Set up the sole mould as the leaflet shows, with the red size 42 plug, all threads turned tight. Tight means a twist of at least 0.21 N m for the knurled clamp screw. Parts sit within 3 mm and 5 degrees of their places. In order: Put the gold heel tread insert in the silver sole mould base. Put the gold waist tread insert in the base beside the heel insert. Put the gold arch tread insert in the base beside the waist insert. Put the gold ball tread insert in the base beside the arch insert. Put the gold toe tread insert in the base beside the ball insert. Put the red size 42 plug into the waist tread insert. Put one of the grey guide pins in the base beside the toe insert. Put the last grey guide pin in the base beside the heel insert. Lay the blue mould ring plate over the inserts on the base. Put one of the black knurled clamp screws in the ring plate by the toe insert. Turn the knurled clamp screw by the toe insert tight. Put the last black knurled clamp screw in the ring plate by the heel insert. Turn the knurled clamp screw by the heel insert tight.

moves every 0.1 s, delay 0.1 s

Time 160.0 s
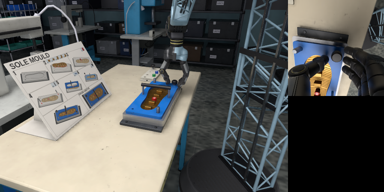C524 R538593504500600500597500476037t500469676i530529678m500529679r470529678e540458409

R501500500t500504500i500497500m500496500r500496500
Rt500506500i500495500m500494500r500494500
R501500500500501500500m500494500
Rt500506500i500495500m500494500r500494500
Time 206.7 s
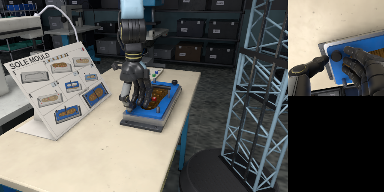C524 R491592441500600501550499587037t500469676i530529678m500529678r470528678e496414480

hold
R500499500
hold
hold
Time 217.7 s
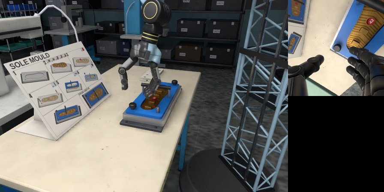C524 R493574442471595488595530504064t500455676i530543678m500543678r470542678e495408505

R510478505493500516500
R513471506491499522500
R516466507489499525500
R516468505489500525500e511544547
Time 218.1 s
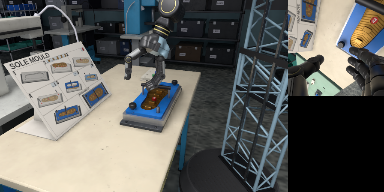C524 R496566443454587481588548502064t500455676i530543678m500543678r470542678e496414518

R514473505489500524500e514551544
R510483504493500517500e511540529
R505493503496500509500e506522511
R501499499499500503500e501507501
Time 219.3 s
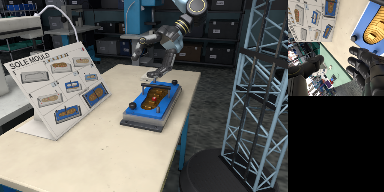C524 R501554445430564470569572493064t500455676i530543678m500543678r470542678e501431535

hold
hold
hold
hold
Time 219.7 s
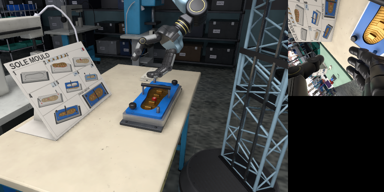C524 R501554445430564470569572493064t500455676i530543678m500543678r470542678e501431535

hold
hold
hold
hold
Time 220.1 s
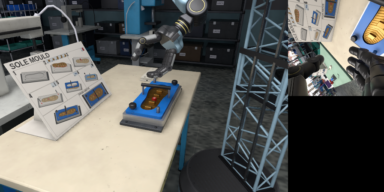C524 R501554445430564470569572493064t500455676i530543678m500543678r470542678e501431535

hold
hold
hold
hold
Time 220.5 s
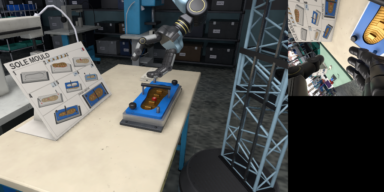C524 R501554445430564470569572493064t500455676i530543678m500543678r470542678e501431535

done
